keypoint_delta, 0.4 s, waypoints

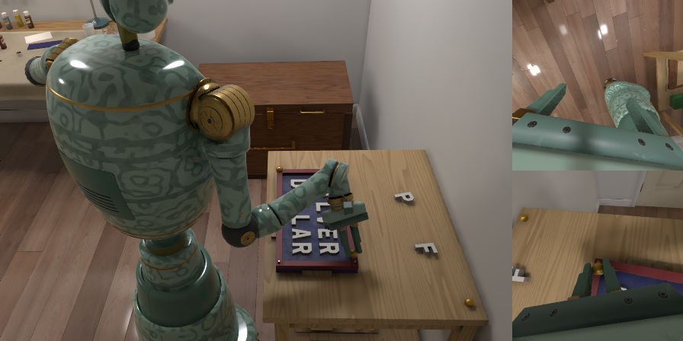R 214 988 804, 21 79 -57, -94 0 -35, 20. L -458 982 1428, 0 100 0, 85 0 -53, 110. Base. Camera 1055, -3 65 76, 100 5 0

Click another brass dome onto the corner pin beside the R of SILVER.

R504504487482499493520499507 L500500500 B500500500
